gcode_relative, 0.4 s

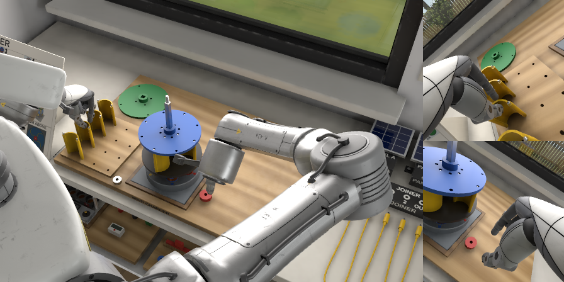R 514 159 140, -10 15 -98, 83 56 0, 23, tips 14 24 134, 16 78 136, 7 46 80, -11 43 71. L 378 573 103, 4 1 -100, -91 -41 -4, 2, tips 16 -37 134, 17 -63 136, 7 -47 80, -11 -43 71. Camera 39 -471 1086, 42 56 -72, 80 -60 0

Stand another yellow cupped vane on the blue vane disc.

T1 G91 G1 X-0.2 Y0.4 Z0.0 A0.0 B0.0 C0.0 S22.3
T2 G91 G1 X0.1 Y0.1 Z-5.5 A0.0 B0.0 C0.0 S0.4
T2 M100 (thumb) 0.0 -4.4 0.1
T2 M100 (index) 0.5 5.4 -0.3
